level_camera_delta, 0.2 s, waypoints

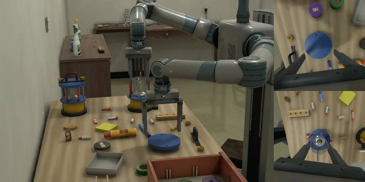R -1 534 1918, 0 100 0, -100 0 9, 74. L 88 624 1479, 0 100 1, -99 0 -14, 127. Base. Camera 688, -1 30 96, 100 3 0

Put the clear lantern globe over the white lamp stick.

R500507499500500500497 L500500500 B500500500
